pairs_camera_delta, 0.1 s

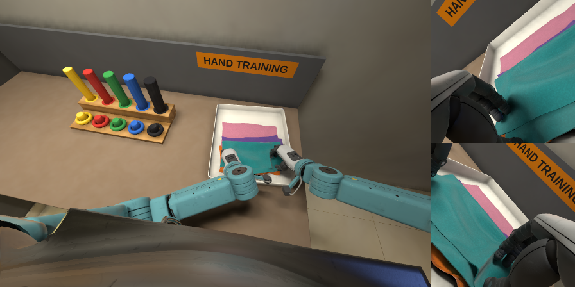R 234 68 646, -6 31 95, -24 -93 29, 27, tips 15 26 124, 21 68 126, 4 68 126. L 52 86 645, -3 42 91, 25 88 -40, 36, tips 15 -22 124, 21 -73 126, 4 -72 125. Base. Head 9 57. Camera 1412, 0 -54 -84

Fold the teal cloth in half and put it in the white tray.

R: position x=+4 y=+0 z=+0 grip=+2 thumb thumb_x=-1 thumb_y=-2 thumb_z=+0 index index_x=+0 index_y=-1 index_z=+0 middle middle_x=+0 middle_y=+0 middle_z=+0 | L: position x=+0 y=+1 z=+1 rotation rx=+0.0 ry=-0.1 rz=+0.0 grip=-1 thumb thumb_x=+0 thumb_y=+0 thumb_z=+1 index index_x=+0 index_y=+0 index_z=+0 middle middle_x=+0 middle_y=+0 middle_z=+0 | base forward=+0 left=+0 turn_left=+0.0 | head pan=-0.2 tilt=+0.0
